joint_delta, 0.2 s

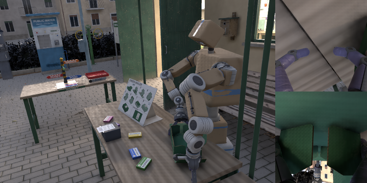R joints 66 -3 -116 93 -14 -25 -14, 243 167 60, 5 73 -68, -100 6 0, 126, tips 0 -86 138, 0 84 139. L joints 100 35 128 74 61 23 -112, 281 578 83, -2 -21 -98, -7 -98 21, 45, tips 0 31 130, 0 -30 131. Torso joints 504. Base. Camera 479 1376 800, 3 -94 -33, -100 0 -8

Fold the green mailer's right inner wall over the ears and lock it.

R500501500500500501500500t500508504i500486506 L523417471626508448476499i500500500 B500500500
